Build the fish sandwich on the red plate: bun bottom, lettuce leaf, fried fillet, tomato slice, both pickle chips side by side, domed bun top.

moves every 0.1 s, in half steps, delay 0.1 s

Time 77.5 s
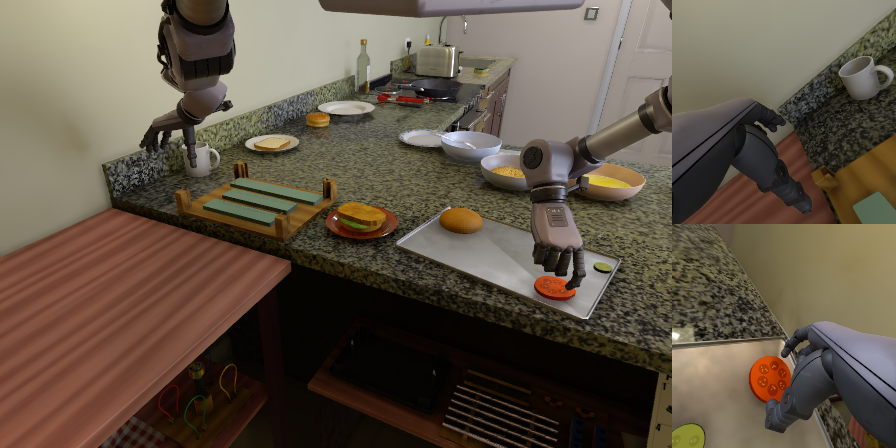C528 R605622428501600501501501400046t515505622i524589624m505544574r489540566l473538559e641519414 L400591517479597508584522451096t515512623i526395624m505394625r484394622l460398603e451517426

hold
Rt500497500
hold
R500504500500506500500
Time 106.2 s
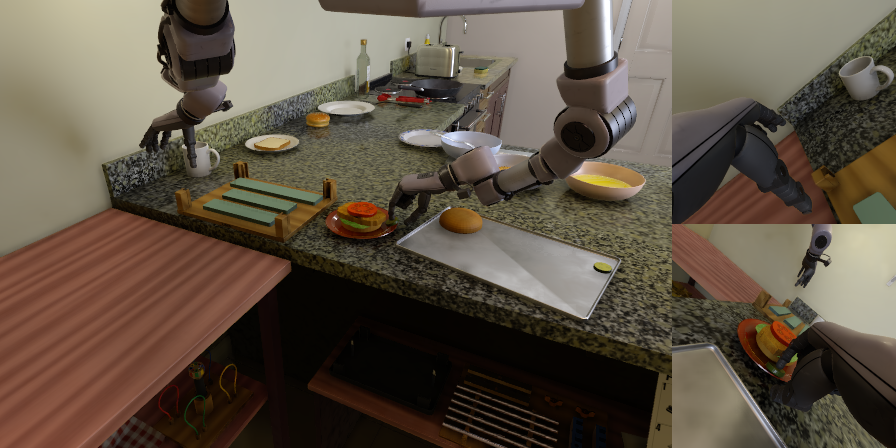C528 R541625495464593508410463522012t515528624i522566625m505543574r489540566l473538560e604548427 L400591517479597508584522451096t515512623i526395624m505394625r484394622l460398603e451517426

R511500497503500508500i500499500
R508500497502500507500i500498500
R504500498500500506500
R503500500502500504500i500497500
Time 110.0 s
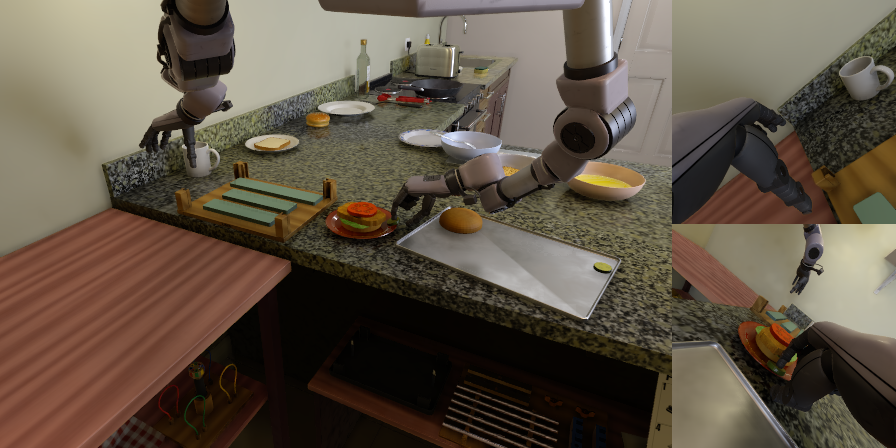C528 R541625495459591510412458521012t515528624i522566625m505543574r489540566l473538560e604548427 L400591517479597508584522451096t515512623i526395624m505394625r484394622l460398603e451517426

hold
hold
R504502498499500501500
R507502498500500503500
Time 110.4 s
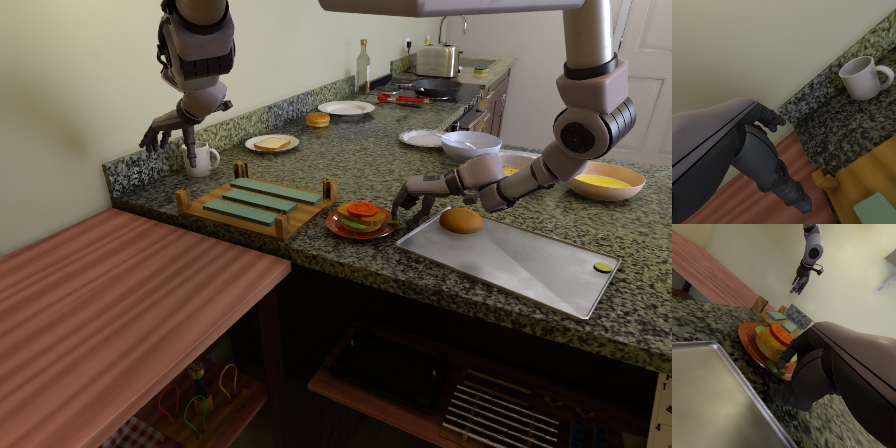C528 R542625495458590510412457521012t515528624i522566626m505543574r489540566l473538560e604548427 L400591517479597508584522451096t515512623i526395624m505394625r484394622l460398603e451517426

R507502498502500504500
R506502500502500504500
R501500499502500504500
R499496499502500504500i500497500
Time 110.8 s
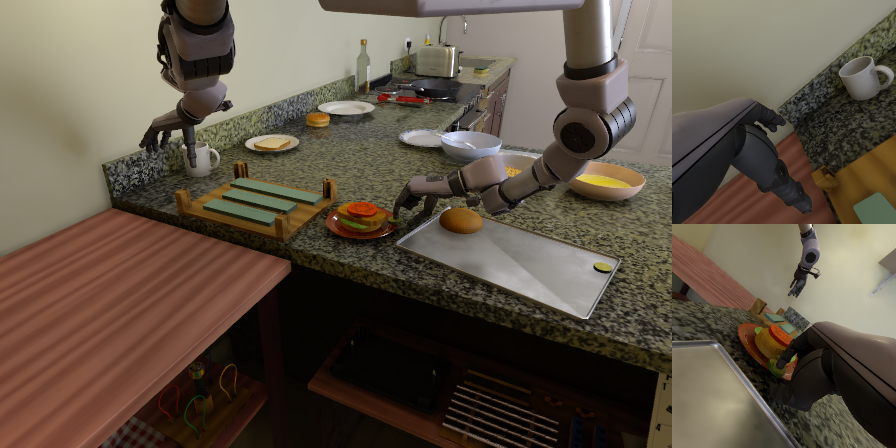C528 R542625495455589511414454521011t515528624i522565625m505543574r489540566l473538560e604548427 L400591517479597508584522451096t515512623i526395624m505394625r484394622l460398603e451517426

R491498498502500504500i500499500
R483500498502500504500t500504499i500497499m500500498r500500498l500500498
R480504498500500506500t500500501i500499500m500501500r500500499l500500499
R484506499t500499500i500501500
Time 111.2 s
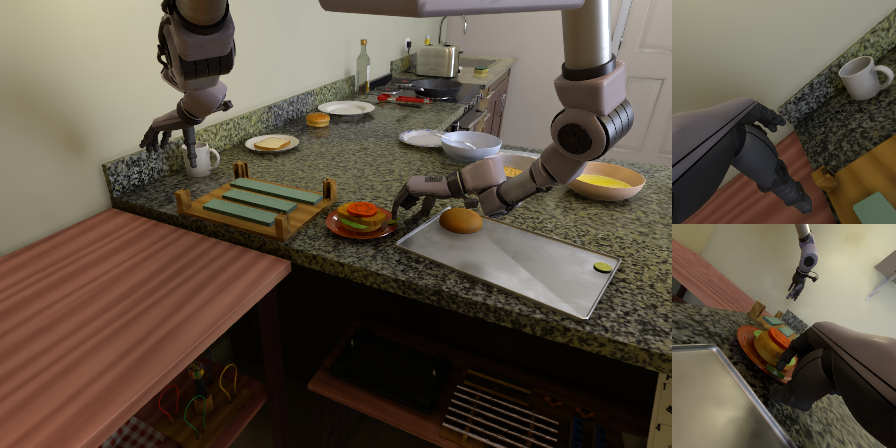C528 R540625494452587512415451520008t515529624i522562625m505543573r489540565l473538559e602549426 L400591517479597508584522451096t515512623i526395624m505394625r484394622l460398603e451517426

R493506502500500503500t500502500i500497500m500500499r500500499
R500506500t500501500i500500501m500499500r500500501l500500501
R504504498500500503500t500503500i500499500r500500501
R506502500502500504500t500504500i499496499m500500498r500500499l500500498
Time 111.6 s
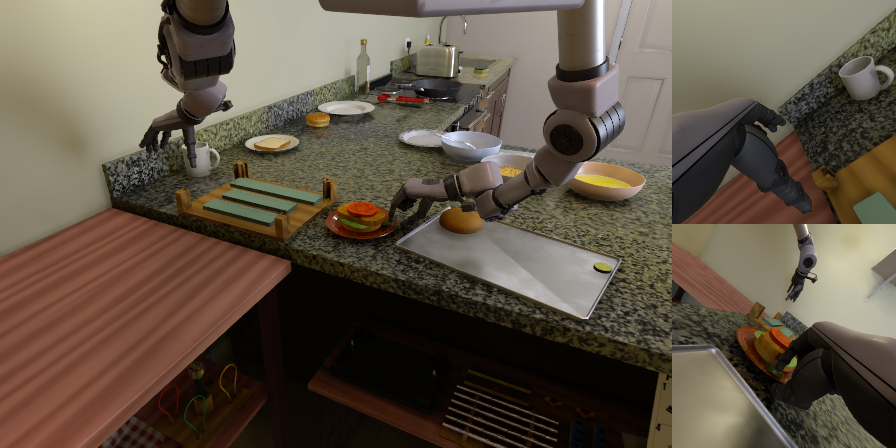C528 R539626494451586512416449520008t515530624i522563626m505543574r489540566l473538559e600549427 L400591517479597508584522451096t515512623i526395624m505394625r484394622l460398603e451517426

R506500500502500504500t500502500i500497499m500501500r500499500l500499500
R506498500502500507500i500496499m500500501l500500501
Rt500502499i499494498m500500499r500500499l500500499
Rt499500500i500499500m500500501r500501500l500501500
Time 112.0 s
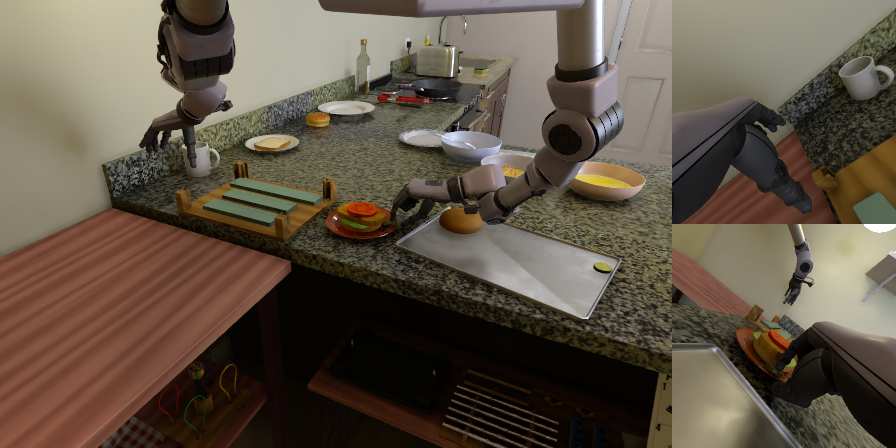C528 R540625494447584513418445519005t515533624i522561625m505543573r489540565l473537559e600549428 L400591517479597508584522451096t515512623i526395624m505394625r484394622l460398603e451517426

Rt500503499i500496499m500500499r500501499l500500499
Rt500499501i500499500m500500501r500500501l500500501
Rt500502501i499496500m500500501
Rt500502501i499495500
Rt500505500i499494500
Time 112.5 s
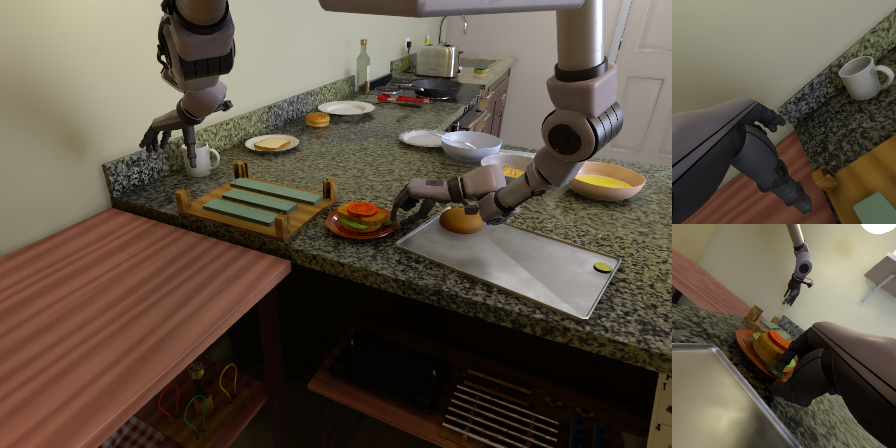C528 R540625494447584513418446519003t515534625i522561626m505543574r489540566l473538559e600549428 L400591517479597508584522451096t515512623i526395624m505394625r484394622l460398603e451517426

Rt500505500i499492499
Rt500505500i500497499
Rt500505500
Rt500506500
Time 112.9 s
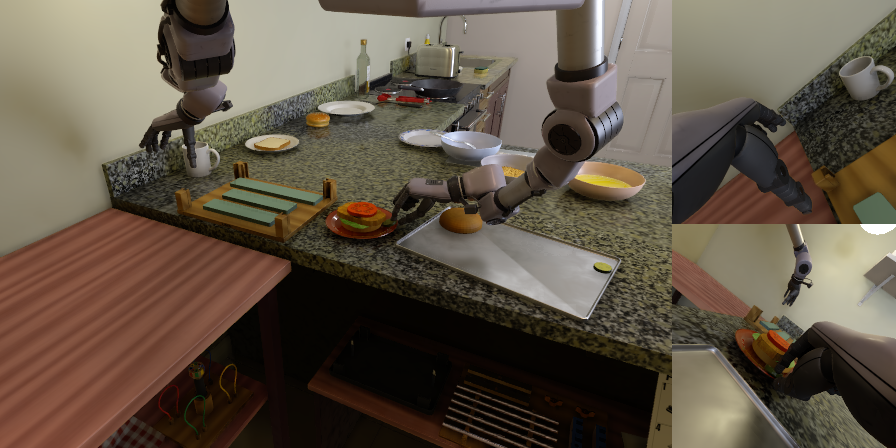C528 R540625494447584513419445519000t515540625i521559627m505543574r489540566l473538559e600549428 L400591517479597508584522451096t515512623i526395624m505394625r484394622l460398603e451517426

Rt500506500
hold
Rt501505498i499491498m500500499
Rt501505497i499490497m500500497r500500498l500500498
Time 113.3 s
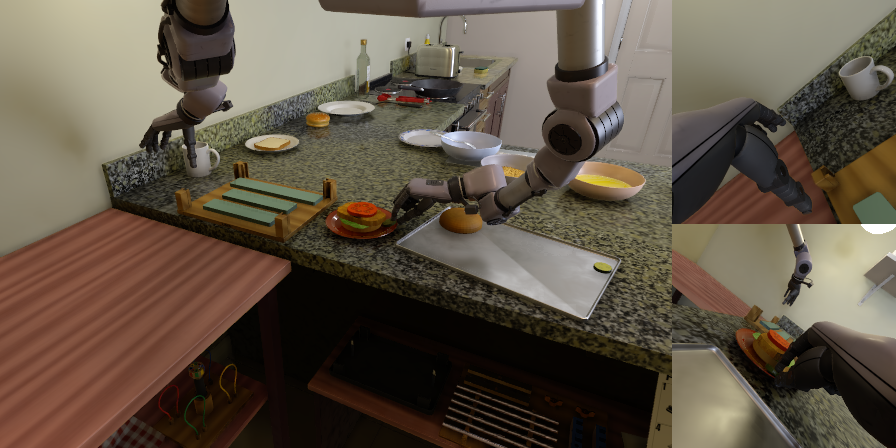C528 R540625494447584513418446519000t515544625i522561627m505543574r489540566l473538559e600549428 L400591517479597508584522451096t515512623i526395624m505394625r484394622l460398603e451517426

Rt501505498i499490497r500500497
R497498500500502497500t501508497i499487496m500500497r500500497l500500497
R494492500498504493500t502511496i499485494m500500497r500500497
R492490500497506492500t501508497i499488496
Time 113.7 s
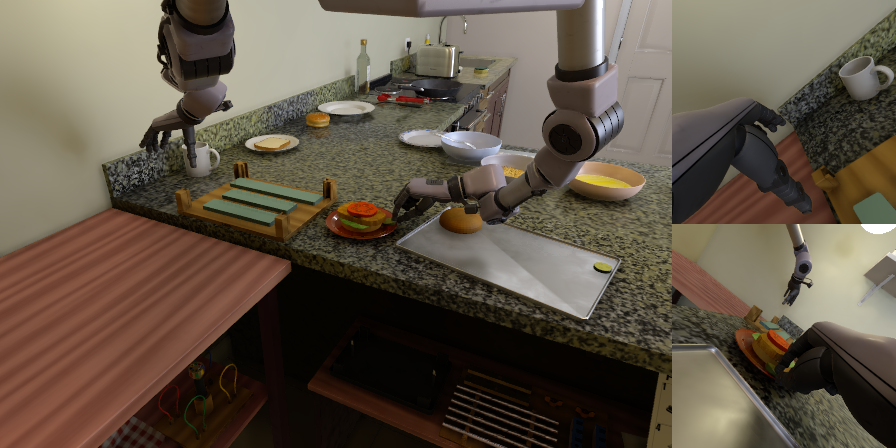C528 R540625495448585513418447520000t515547624i521555625m505544571r489540563l473538556e601549426 L400591517479597508584522451096t515512623i526395624m505394625r484394622l460398603e451517426

R493492502497506489500t501498500i500499499m500500501r500500501l500500501
R493498502497504486500t502486501i501509501m500500504r500500504l500500503
R493500502497504486500t502482501i501512501m500500505r500500505l500500503
R494502500495506487500t501486500r500500503l500500502
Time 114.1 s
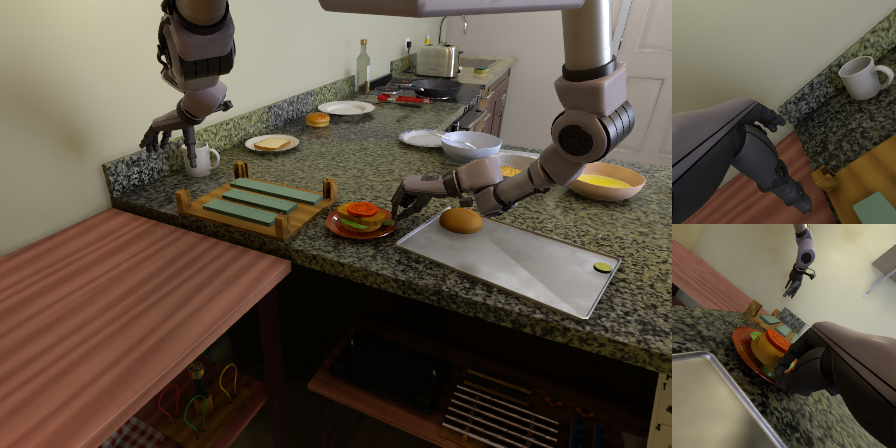C528 R538624495456589513414455525000t515539624i521558625m505543572r489540564l473538558e603549424 L400591517479597508584522451096t515512623i526395624m505394625r484394622l460398603e451517426

R494504500495506487500
R493504502498504487500
R494504503497502489500
R496504502498502493500
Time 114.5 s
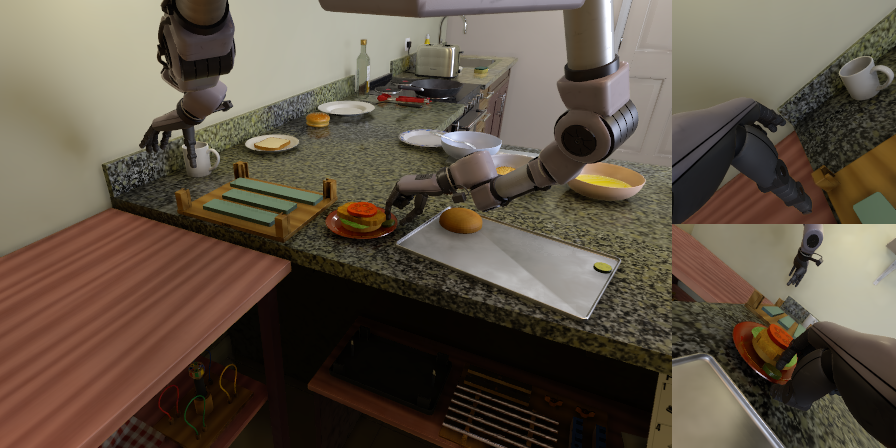C528 R537625495465593512411463529011t515528624i522565626m505543574r489540566l473538559e603549424 L400591517479597508584522451096t515512623i526395624m505394625r484394622l460398603e451517426

R497502503
R497502500
hold
hold
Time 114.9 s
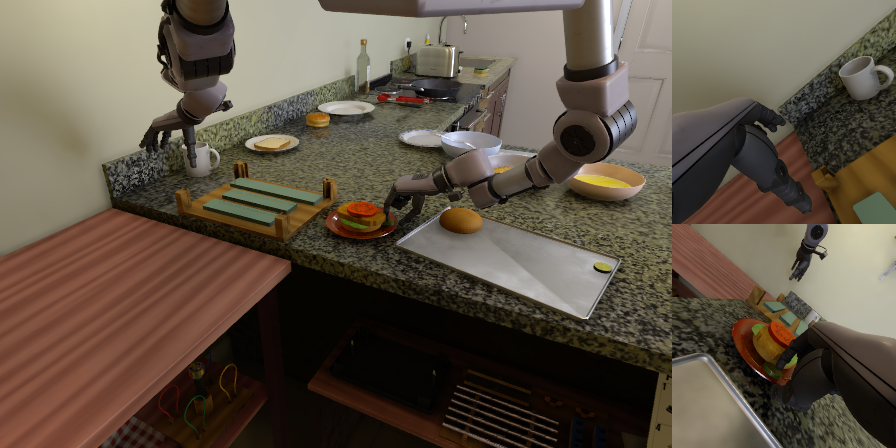C528 R537625495467594511411466530011t515528624i522565626m505543574r489540566l473538559e603549424 L400591517479597508584522451096t515512623i526395624m505394625r484394622l460398603e451517426

hold
R500502497i500500499
R500506494
R500508494
R500506497
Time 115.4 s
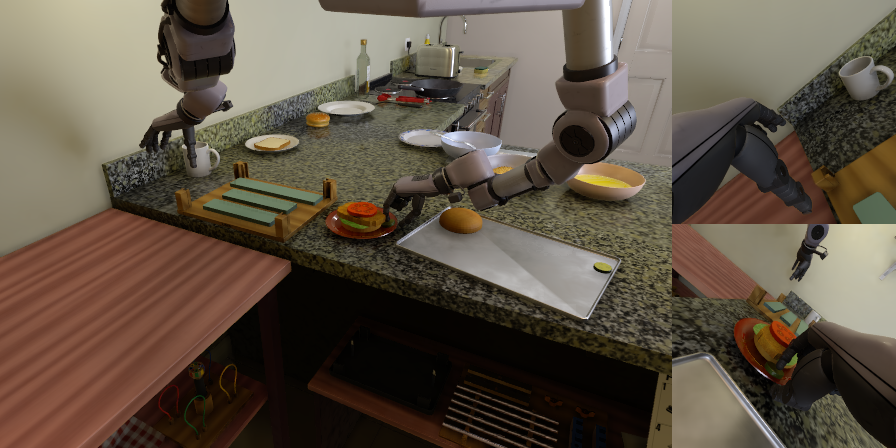C528 R537626494467594511411465530011t515528624i522565625m505543574r489540566l473538559e602549424 L400591517479597508584522451096t515512623i526395624m505394625r484394622l460398603e451517426

R500504497
R501504496499502501500t500501500
R501502496500504506500i500501500
R504502496505504510500t501504499i500496499m500500499r500500499l500500499
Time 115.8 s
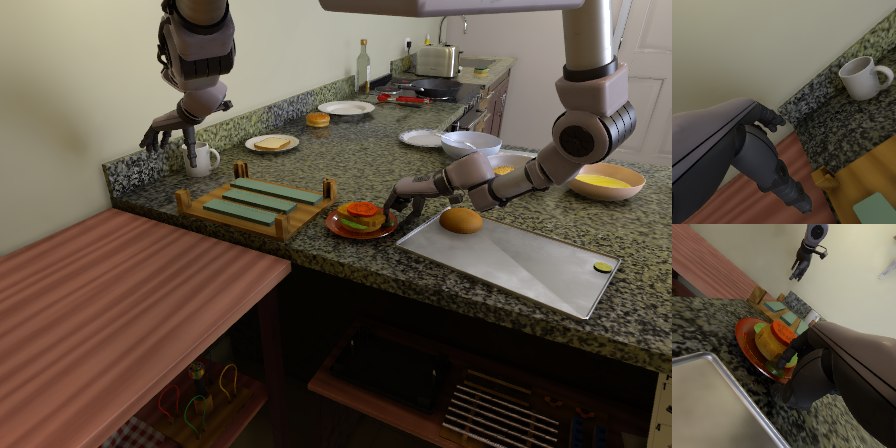C528 R537626494466593512412464531010t515529624i522566625m505543574r489540566l473538559e602549423 L400591517479597508584522451096t515512623i526395624m505394625r484394622l460398603e451517426

R504502496506506514500t501508498i500492498m500500497r500500497l500500497
R506502497506508517500t500506499i499494499
R507502495507508520500t500506498i499493498m500500497r500500497l500500498
R508502497508506521500t500506498i499493498m500500497r500500497l500500498
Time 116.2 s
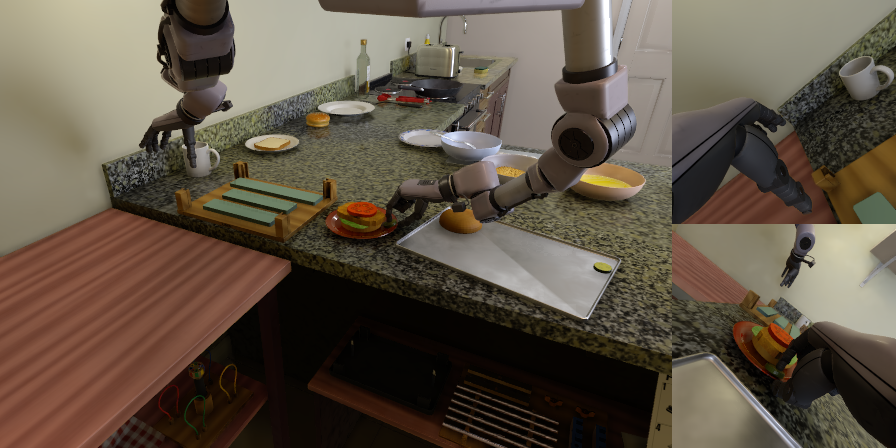C528 R538626494456588518419452533003t515535623i522561624m505544571r489540563l473538556e600550420 L400591517479597508584522451096t515512623i526395624m505394625r484394622l460398603e451517426

R508502497509506519500t500506499i499493498m500500497r500500497l500500498
R510502498509506517500m500500497r500500497l500500498
R511502497506506514500t500500501i500498500m500500497r500501497l500501498
R510500498506504514500t501500500i500497500
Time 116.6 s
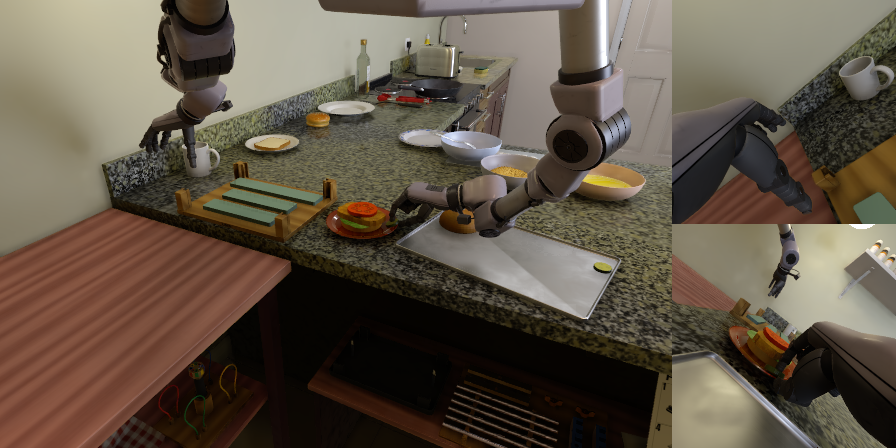C528 R539626493445580525427440533000t515538623i522560624m505544567r489540559l473538554e598550419 L400591517479597508584522451096t515512623i526395624m505394625r484394622l460398603e451517426

R510500498506504511500t501501500i500496499r500501500
R507500498503502508500t500503499i499493498l500501500
R507500498502502507500t499495502i500502501m500500508r500499508l500499507
R506502500502500504500t500499501i500498500m500500507r500499507l500499506
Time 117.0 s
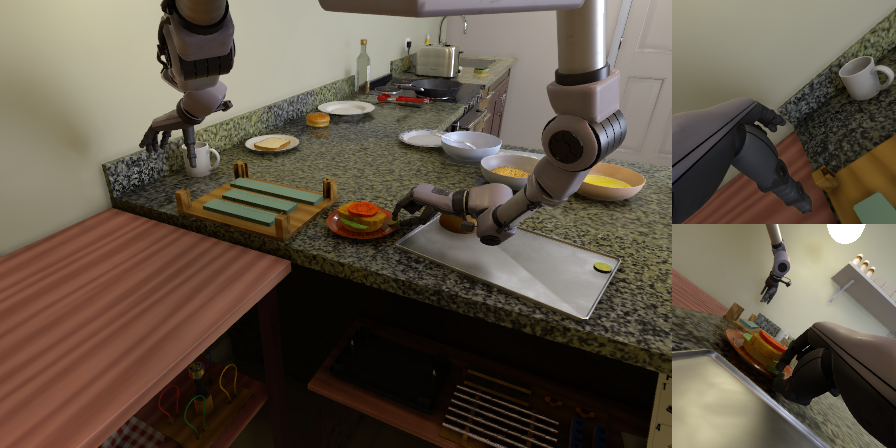C528 R541626493440575528432434533000t515538623i522561625m505543568r489541561l473538555e597551420 L400591517479597508584522451096t515512623i526395624m505394625r484394622l460398603e451517426

R504502498t500505499i499493498m500500502r500500502l500500502
Rt500497501i500498500m500500502r500500502l500500501
R501502499500500500500i500498500
R501502499t500494501
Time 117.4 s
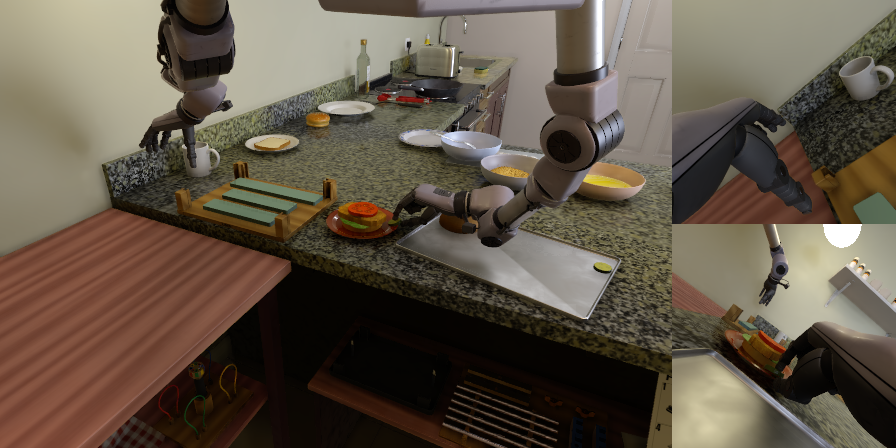C528 R541626493440574529433433532003t515535624i522562626m505543573r489540566l473538559e597551420 L400591517479597508584522451096t515512623i526395624m505394625r484394622l460398603e451517426

hold
R500500500501502501500
Ri500496499
hold
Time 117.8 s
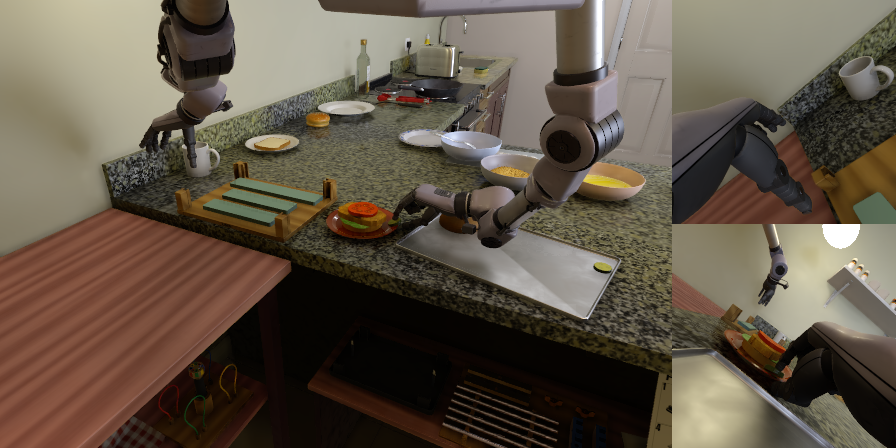C528 R541626493439574530434432532005t515532624i522562626m505543574r489540566l473538559e596551420 L400591517479597508584522451096t515512623i526395624m505394625r484394622l460398603e451517426

Rt500501500
R501500499500502503500t500505500i500494500
R501502499503504506500
R500502497503504508500t500505500i499492499
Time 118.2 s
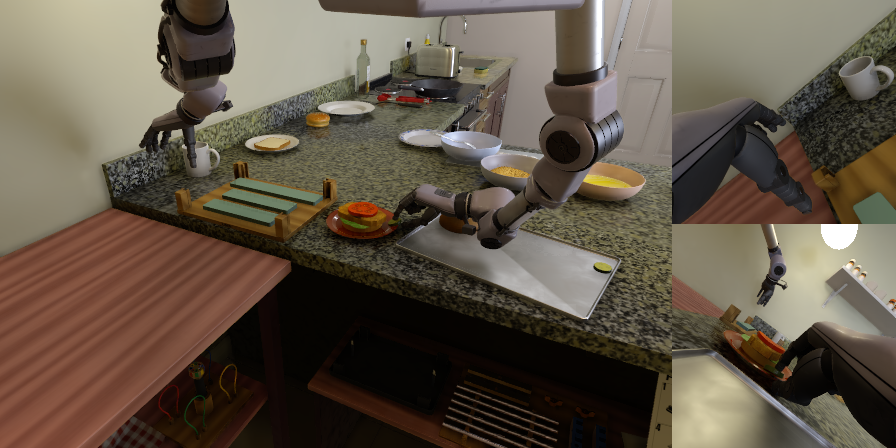C528 R541625493438572531436431532001t515536624i522561627m505543574r489540566l473538559e596551420 L400591517479597508584522451096t515512623i526395624m505394625r484394622l460398603e451517426

R499502499503504508500t500504500i500497499
R500502500503504506500t500504500
Rt500505500
R497500500t500505500
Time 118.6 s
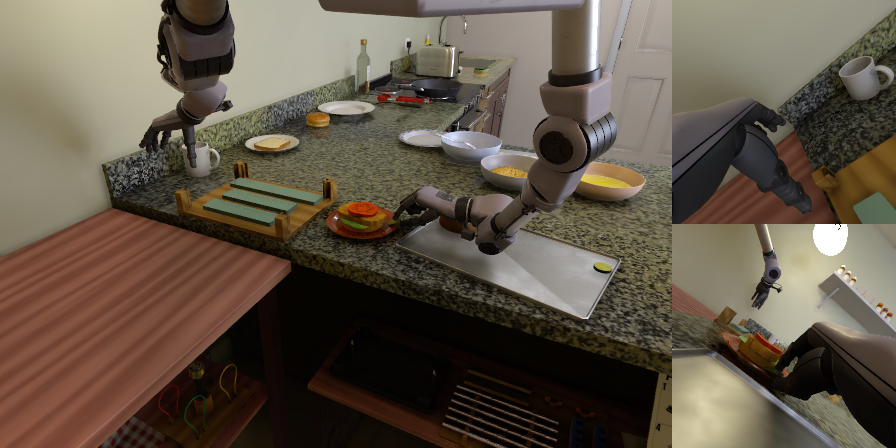C528 R541626493436569534439427532000t515540625i522561627m505543574r489540566l473538559e594552420 L400591517479597508584522451096t515512623i526395624m505394625r484394622l460398603e451517426

R497498500t500506500
hold
Rt500504498i499492498
Rt501506497i499489497m500500498r500500497l500500498
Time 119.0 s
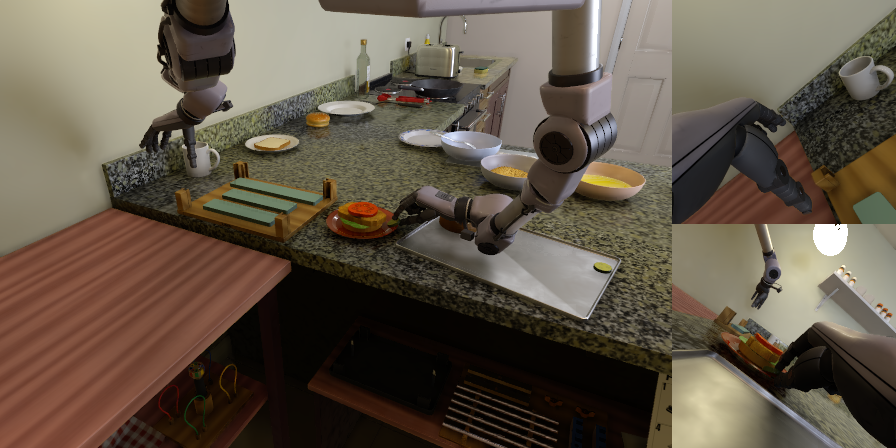C528 R541625493436569534439427532000t514543625i522561627m505543574r489540566l473538559e594552420 L400591517479597508584522451096t515512623i526395624m505394625r484394622l460398603e451517426

Rm500500497
Rm500500497r500500497l500500497
R500500500m500500497r500500497
R500498500m500500497r500501498l500501498
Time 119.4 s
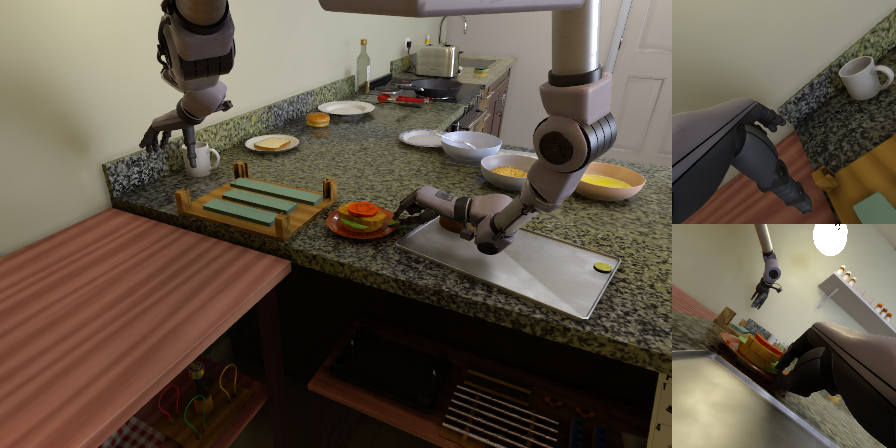C528 R540625493436569534439427532000t514542624i521559627m505543570r489540562l473538556e594552420 L400591517479597508584522451096t515512623i526395624m505394625r484394622l460398603e451517426

R499498501r500501498
R497496500
hold
R497494500
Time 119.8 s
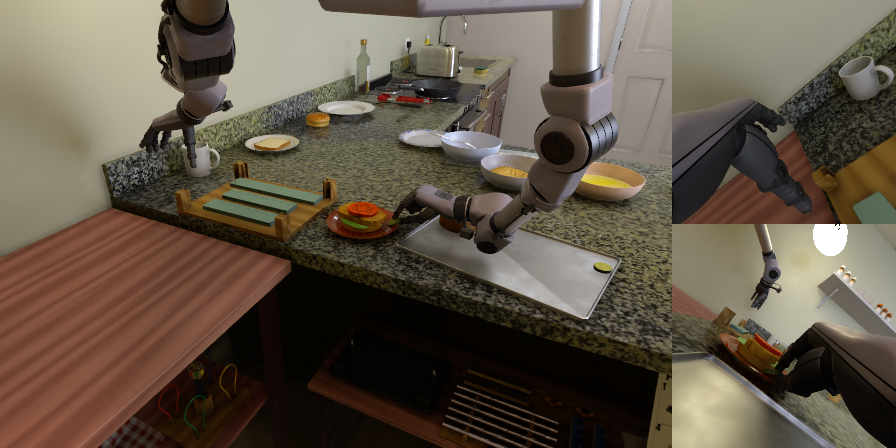C528 R540624493436569534439427532000t514542625i521558626m505543568r488541561l473539555e594551420 L400591517479597508584522451096t515512623i526395624m505394625r484394622l460398603e451517426

R496494502
R497492500
R496492499
R497492500
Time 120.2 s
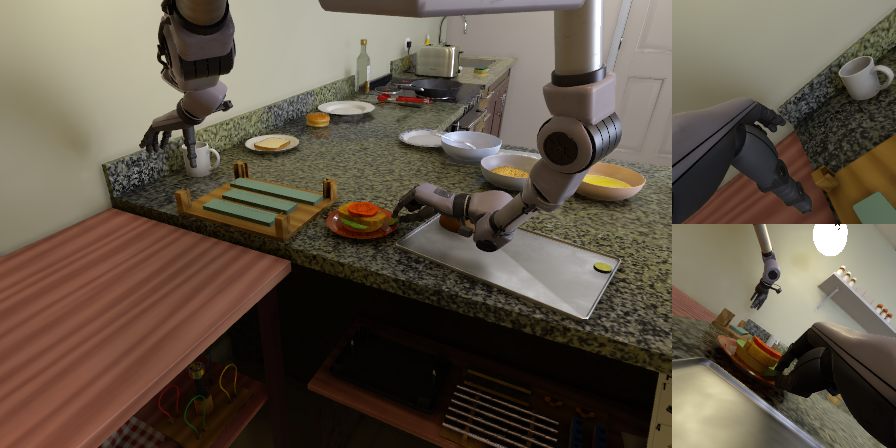C528 R539623493436569534439427532000t513542625i521558626m505543568r488541561l473539555e595551418 L400591517479597508584522451096t515512623i526395624m505394625r484394622l460398603e451517426

R497492500
R497492500
R497492500
R499492501
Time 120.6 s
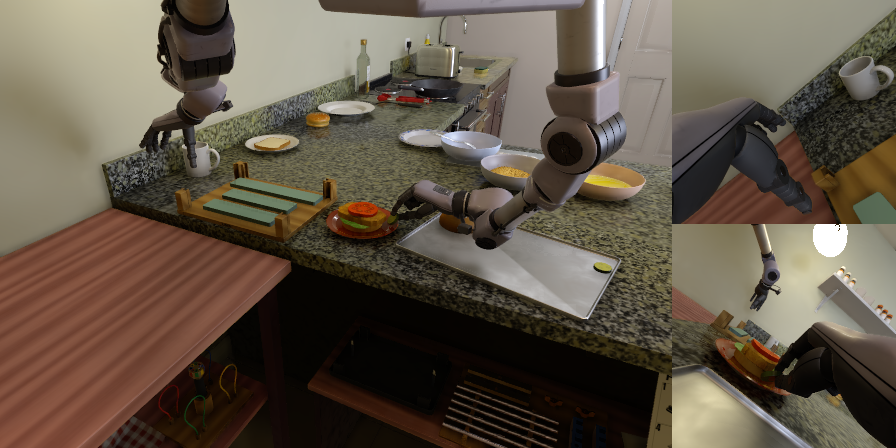C528 R539621493436569534439427532000t513542625i521558626m505543568r488541561l473539555e596551417 L400591517479597508584522451096t515512623i526395624m505394625r484394622l460398603e451517426

hold
hold
hold
R501484499
R499468499
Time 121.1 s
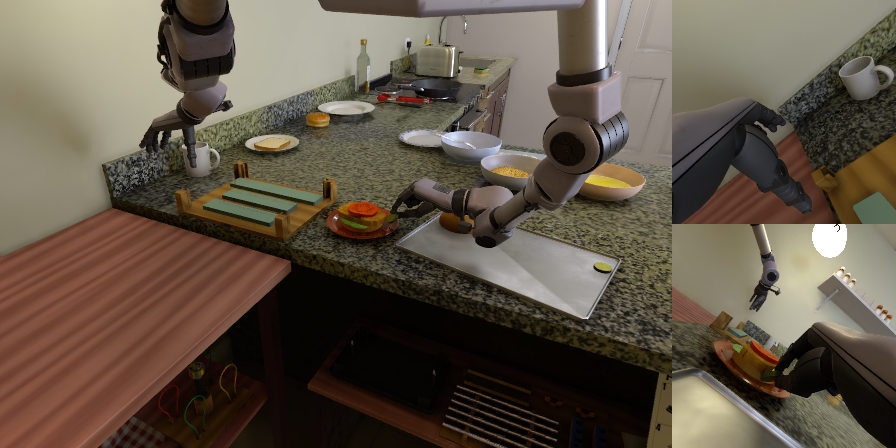C528 R539620493436569534439427532000t513542625i521558626m505543568r488541561l473539555e597550416 L400591517479597508584522451096t515512623i526395624m505394625r484394622l460398603e451517426

R490458499497500503500
R479456500496500507500
R469468501492500512500
R462484500491500513500
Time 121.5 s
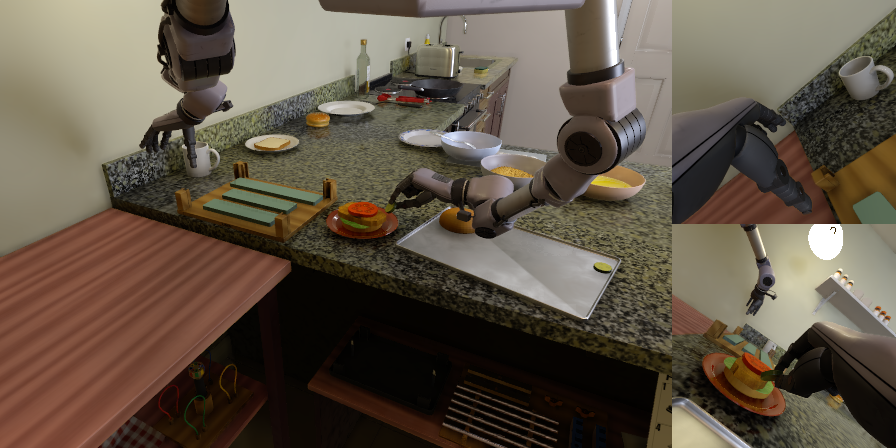C528 R536612493434568533441426534000t513542625i521558626m505543568r488541561l473539555e599549413 L400591517479597508584522451096t515512623i526395624m505394625r484394622l460398603e451517426

R456496501492498515500
R457502499492498515500
R459504501492500515500
R462508500494500513500
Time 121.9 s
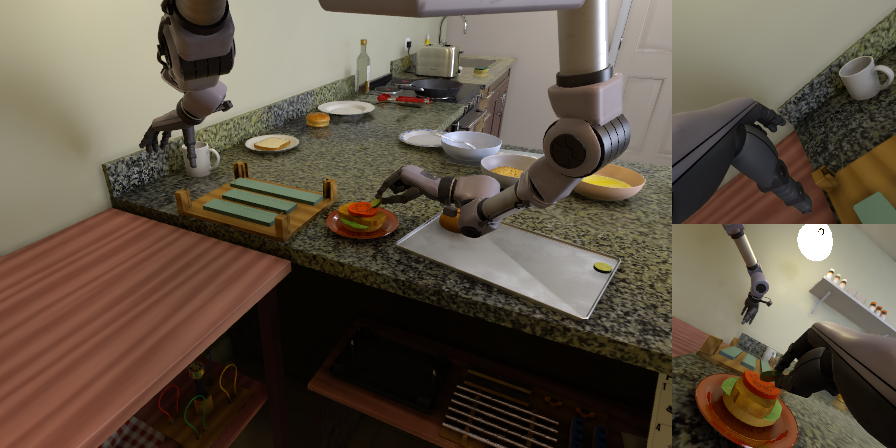C528 R527611493427562528449423538000t513542625i521558626m505543568r488541561l473539555e592552415 L400591517479597508584522451096t515512623i526395624m505394625r484394622l460398603e451517426

R470512500496498510500
R483512501497498506500
R494510500
R500508500
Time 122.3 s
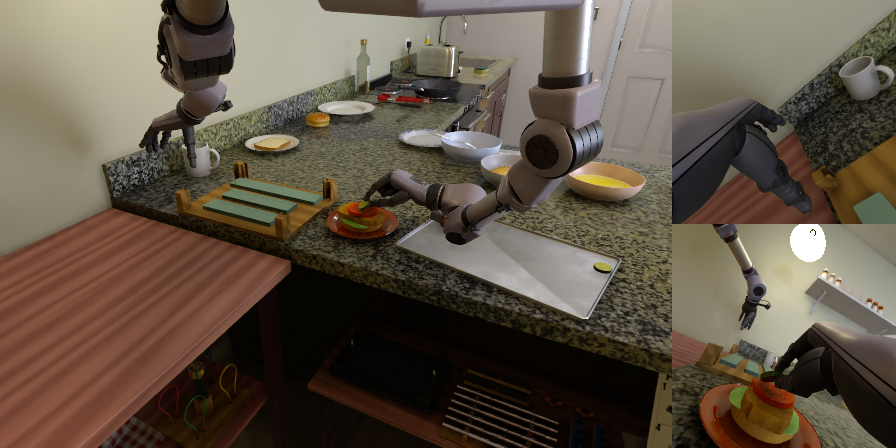C528 R522613493423558526454421540000t513542625i521558626m505543568r488541561l473539555e587553418 L400591517479597508584522451096t515512623i526395624m505394625r484394622l460398603e451517426

R501506499
hold
R500500500
hold
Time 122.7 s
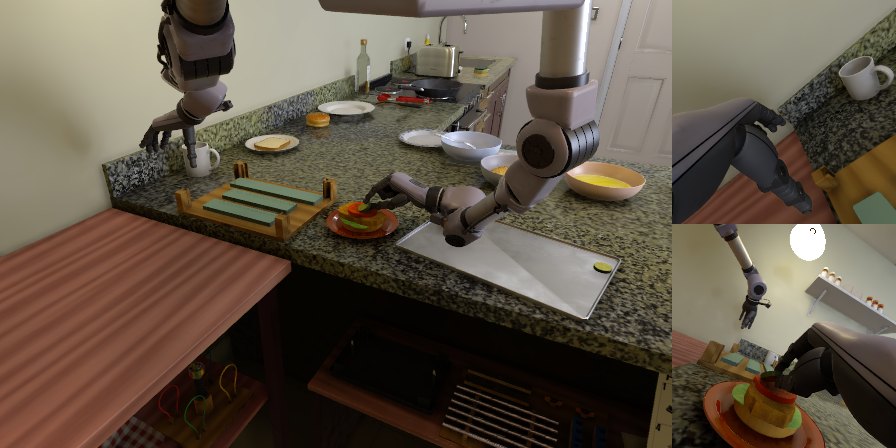C528 R522614493423559526453421540000t513542625i521557626m505543568r488541561l473539555e586553418 L400591517479597508584522451096t515512623i526395624m505394625r484394622l460398603e451517426

hold
hold
R500502500
R500500500t502503499i500495498m500500501r500500501l500500501
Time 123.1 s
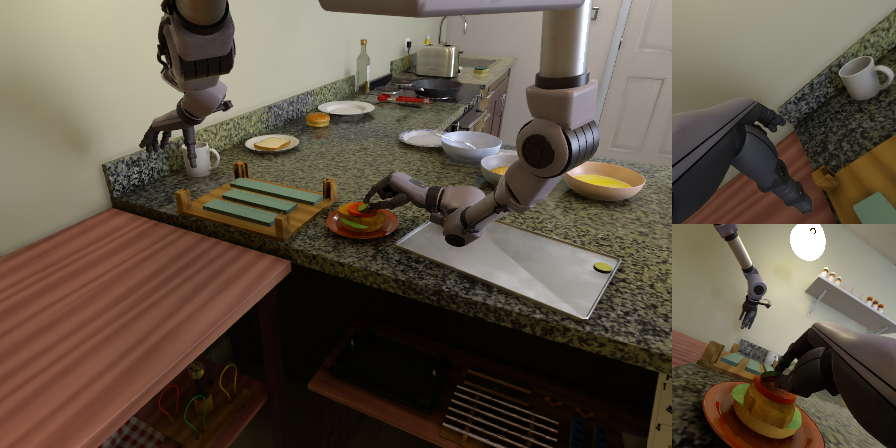C528 R522614493423559526453421540000t513542625i521557626m505543568r488541561l473539555e586553418 L400591517479597508584522451096t515512623i526395624m505394625r484394622l460398603e451517426

R497494500t502496500i500499499m500500504r500499504l500499503
R497492500t501492500i500502500m500500505r500499505l500499504
R500494500t501492500i500503500m500500504
R503496500r500500502
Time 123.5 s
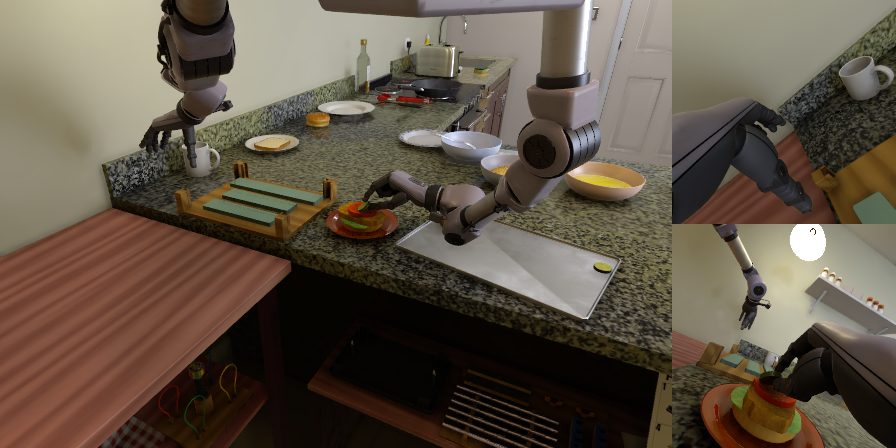C528 R521613493423559526453421540001t515535625i521559626m505543573r489540565l473538559e587553417 L400591517479597508584522451096t515512623i526395624m505394625r484394622l460398603e451517426

R507498501t500498500l500500501
R510498501
R511500499
R511500499
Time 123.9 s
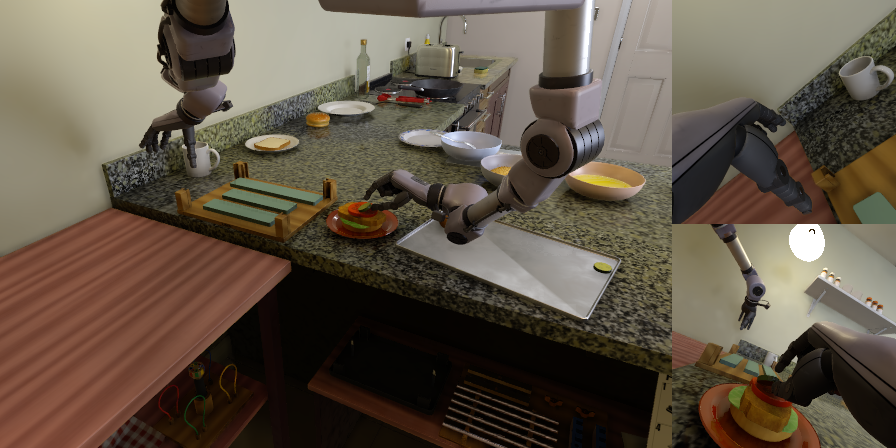C528 R523612493423559526453421540004t515533625i522560626m505543574r489540566l473538560e588553417 L400591517479597508584522451096t515512623i526395624m505394625r484394622l460398603e451517426

R513500501
R514496502
R514496502
R513494501
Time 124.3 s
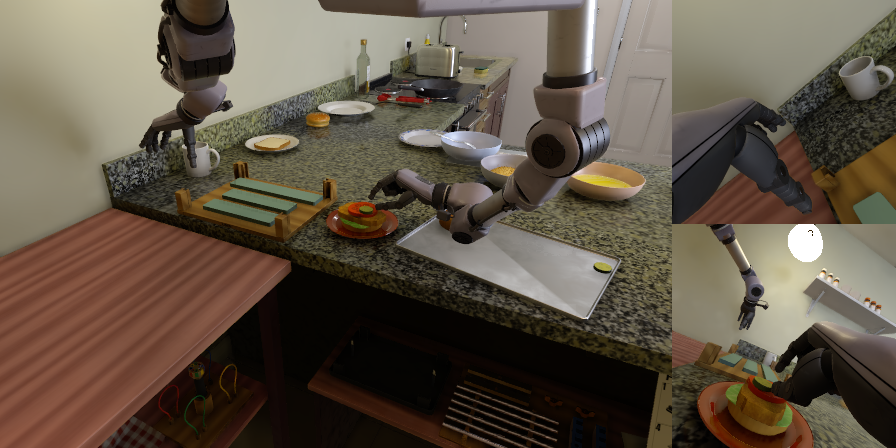C528 R526612493423559526453421540004t515533625i522560626m505543574r489540566l473538560e590552417 L400591517479597508584522451096t515512623i526395624m505394625r484394622l460398603e451517426

R511492499
R508494500
hold
hold
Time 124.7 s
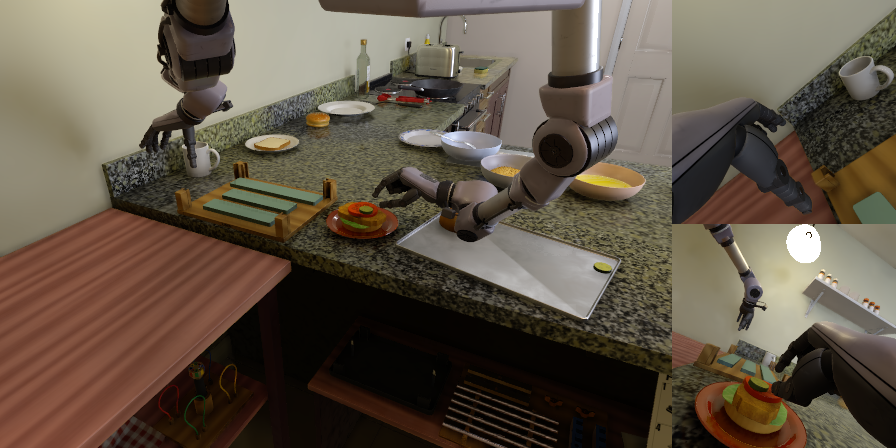C528 R528611493423559526453421540004t515533625i522560626m505543574r489540566l473538560e592552416 L400591517479597508584522451096t515512623i526395624m505394625r484394622l460398603e451517426

hold
R510494498497496497500
R522488493494488492500t500499500
R538482488491482486500t500496500i500504500
R545476484488478481500t500493500i501507500
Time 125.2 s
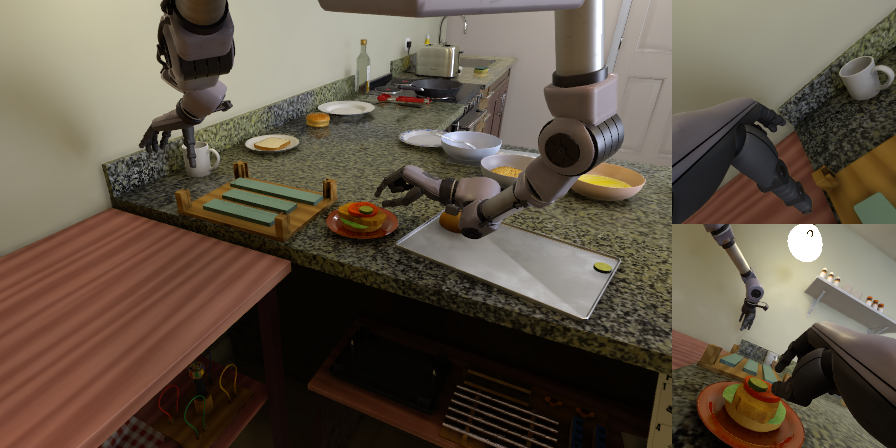C528 R531609492424562520448424540005t515532625i522561626m505543574r489540566l473538560e599550416 L400591517479597508584522451096t515512623i526395624m505394625r484394622l460398603e451517426

R549474482489474479500t500490500i501510500
R547474484489474479500t500493500
R540478485491478483500
R531482487494484486500
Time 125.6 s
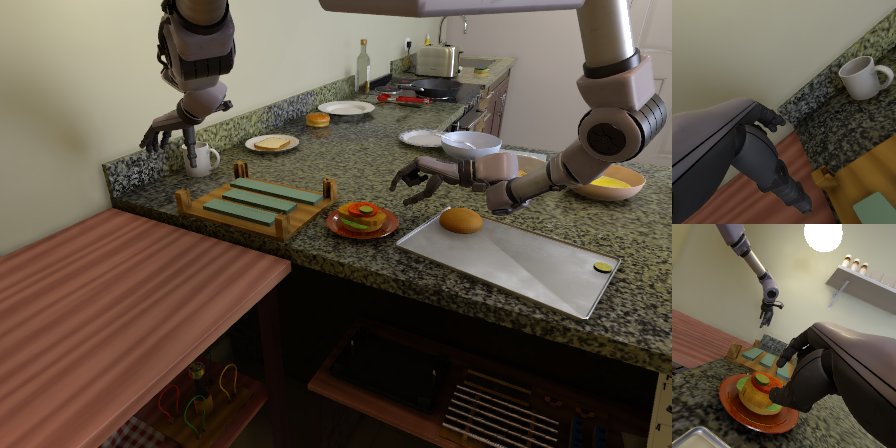C528 R541604488433574501431437535019t515523625i523571626m505543574r489540566l473538560e614544419 L400591517479597508584522451096t515512623i526395624m505394625r484394622l460398603e451517426

R517490494497490492500
hold
hold
hold
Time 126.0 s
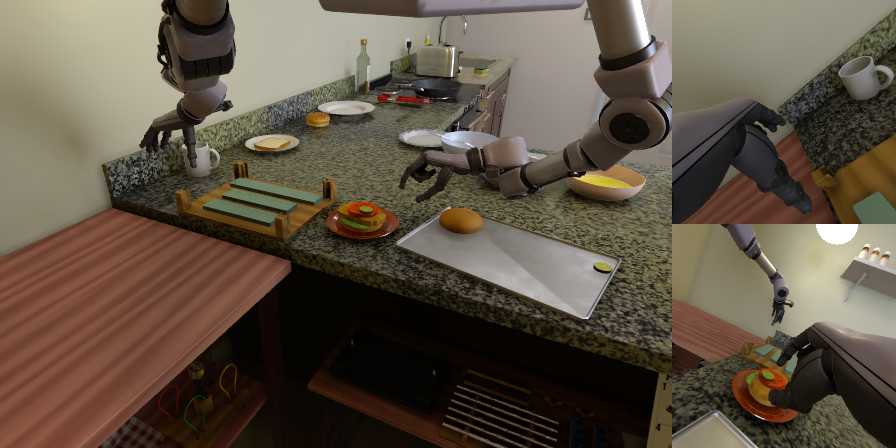C528 R544603486437578496426441532020t515522625i523571626m505543574r489540566l473538560e617542420 L400591517479597508584522451096t515512623i526395624m505394625r484394622l460398603e451517426

hold
Rt500496501i500505501
Rt500486502i501516502
Rt500475500i502526500
Rt501472497i503526497
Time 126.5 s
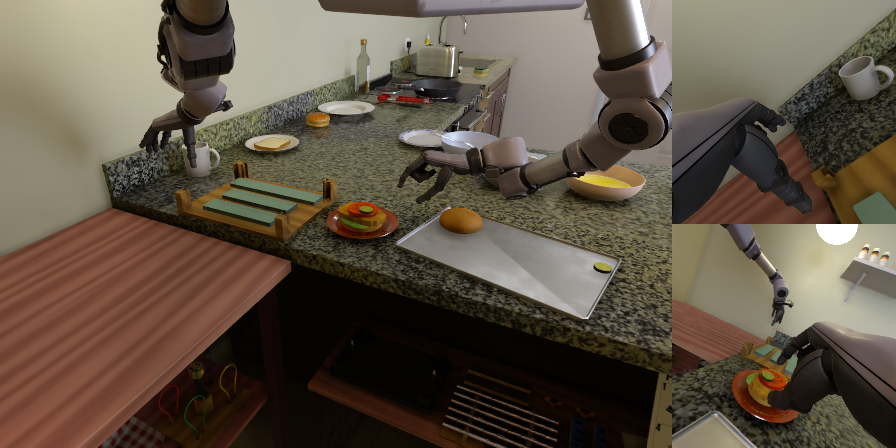C528 R544603486437577496426441532036t515513626i524583628m505543574r489540566l473538560e617542420 L400591517479597508584522451096t515512623i526395624m505394625r484394622l460398603e451517426

Rt501480497i502517497
hold
hold
Rt500499500
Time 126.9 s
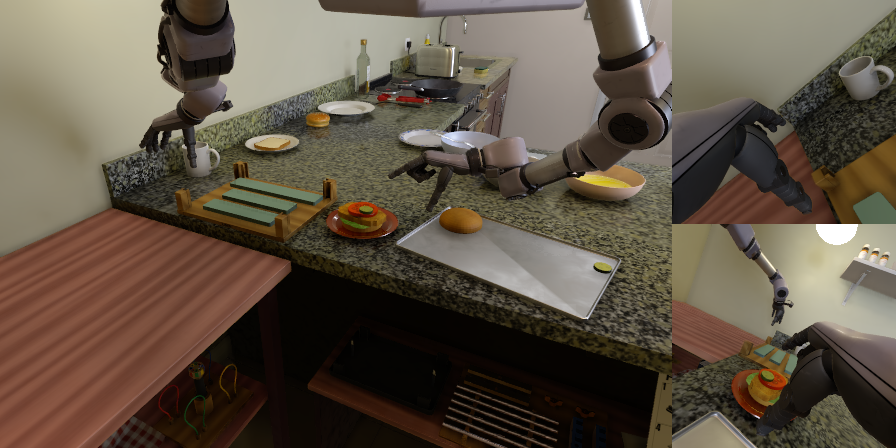C528 R544603486437577496426441532071t515488623i526605625m505543574r489540566l473538560e617542420 L400591517479597508584522451096t515512623i526395624m505394625r484394622l460398603e451517426

R503500500500498500500
R517504494500492497500
R533508487498484493500t500503501i500498501
R551512479498476490500t500506501i500495501
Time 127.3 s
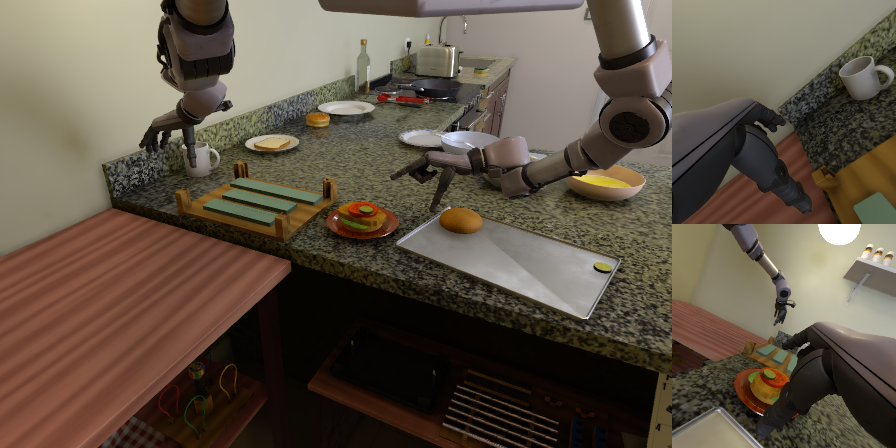C528 R548604485439579492423443528071t515488623i526605625m505543574r489540566l473538560e619541422 L400591517479597508584522451096t515512623i526395624m505394625r484394622l460398603e451517426

R563514476498472487500t499509501i499492501
R571516473498468487500t499510500i499491500
R571516473499468486500t500510500i499491500
R569518471501466484500t500510495i499490496
